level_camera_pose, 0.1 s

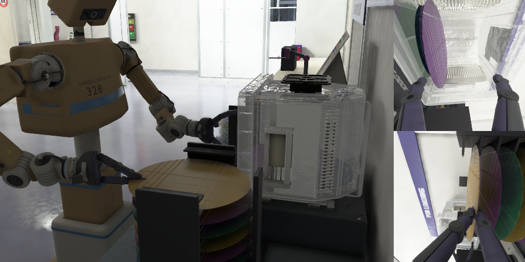R -158 368 915, 99 -4 -11, 4 100 0, 0, tips 0 24 143, 0 35 158. L 119 397 1276, 82 -5 -58, -4 -100 3, 126, tips 0 75 146, 0 -74 147. Base. Camera 1455, -1 29 96, 100 2 0
R461592479599496489504600500000t500500500i500500500 L530599569582495442496400503126t500500500i500500500 B500500500

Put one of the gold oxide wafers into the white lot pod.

R455590480599494492505600499000t500535463i500441483 L532597568581495442496400503126
